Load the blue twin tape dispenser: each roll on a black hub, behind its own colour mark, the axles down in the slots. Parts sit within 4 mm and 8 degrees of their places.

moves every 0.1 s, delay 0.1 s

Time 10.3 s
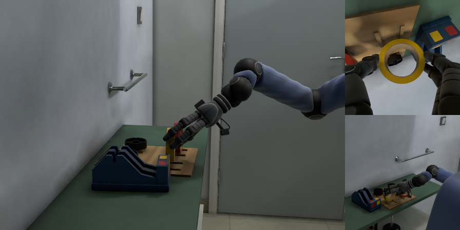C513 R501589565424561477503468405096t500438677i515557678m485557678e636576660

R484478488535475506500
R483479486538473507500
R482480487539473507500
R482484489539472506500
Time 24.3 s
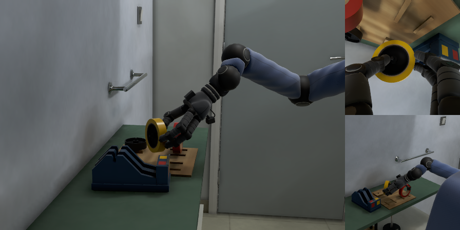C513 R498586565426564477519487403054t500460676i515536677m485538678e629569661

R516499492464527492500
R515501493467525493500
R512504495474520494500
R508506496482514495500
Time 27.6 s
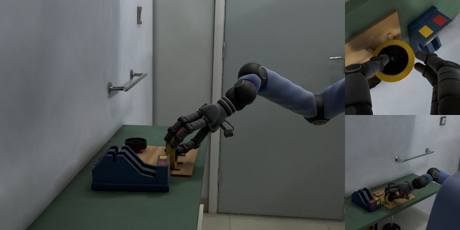C513 R505593562422557475476436427061t500456677i515539678m485541678e642584658

hold
hold
R504497498i500502500
R508495498m500501500e504494505
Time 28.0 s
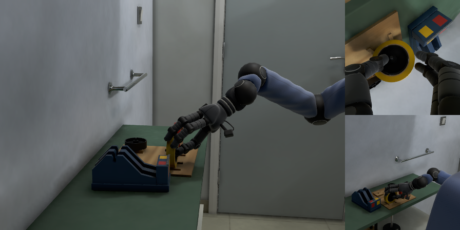C513 R506593562422557475476436427063t500456677i515541678m485542678e642584658

R513488498501499500500i500502500
R515481498504496499500t500504500i500496500m500496500
R512473500510489498500t500505500m500495500
R506469503516481497500t500505500
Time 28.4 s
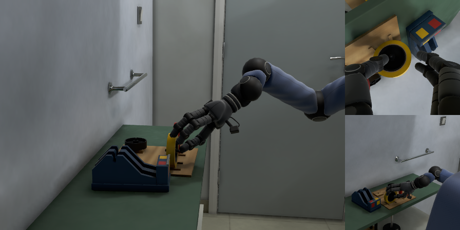C513 R511586562424559474481441421058t500458677i515539678m485540678e640576662

R499469507521473495500t500505500i500495500m500495500e468461506
R494473509525468494500t500505500m500495500
R491479509526464494500i500498500m500498500
R491484509525462495500t500502500i500499500m500499500
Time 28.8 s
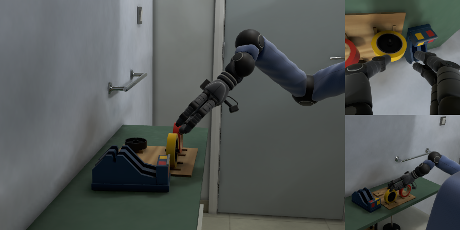C513 R509576566441574467518472406048t500464677i515535678m485535678e625559663

R491489509521463496500t500503499i500498500m500498500
R492494508517465497500t500501500i500499500m500499500e474462498
R493498507515466497500i500499500e478453501
R493498508513466498500e480448501
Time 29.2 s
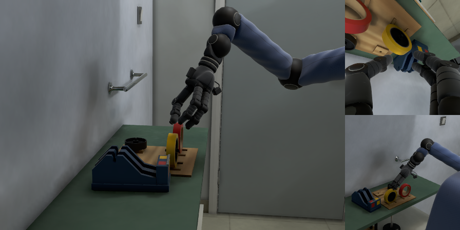C513 R507574569461584463559492420045t500466676i515534678m485534678e614542663

R492498508511465498500e480448498
R493498508509464498500e479445495
R492498507508464498500e475443489
R493498506507469499500e478448487
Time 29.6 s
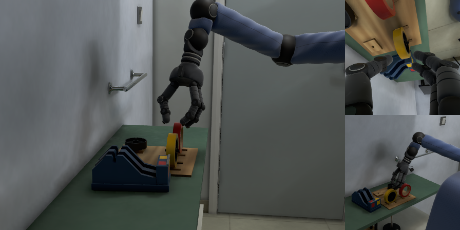C513 R503575573486591461594500466046t500465677i515534678m485534678e604518660

R496498504505478499500
R499499502503487500500e492474494
hold
R501497500501499500500
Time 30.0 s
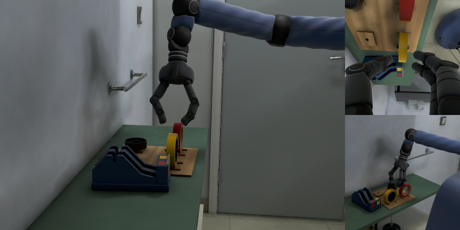C513 R502575575495593463599500488046t500465677i515534678m485534678e600506657

hold
R500499498500500500500
R500501497t500501500m500499500
R501504497t500505499i500497500m500496500e501499501
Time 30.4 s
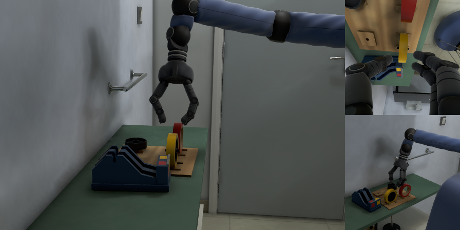C513 R502575575496593463599500488046t500465677i515534678m485534678e600506657

R502510495500501500500t500504500i500496500m500495500e501496500
R503516493i500496500e502497502
R502519492500501500500t500502500i500499500m500499500e502494502
R501519492t500507498i500495499m500495499e501492501
